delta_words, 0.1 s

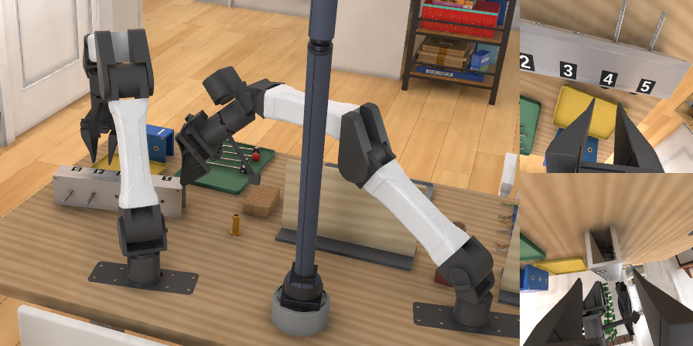R -110 740 1450, -75 66 8, -11 -1 -99, 75. L -309 751 1525, 1 100 8, -99 0 11, 33. Camera 1634, 2 45 89, 100 -5 0

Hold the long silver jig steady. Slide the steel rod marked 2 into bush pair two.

R left 6 down 10 away 2 tipleft 1 L right 1 down 12 near 3 tipaway 0
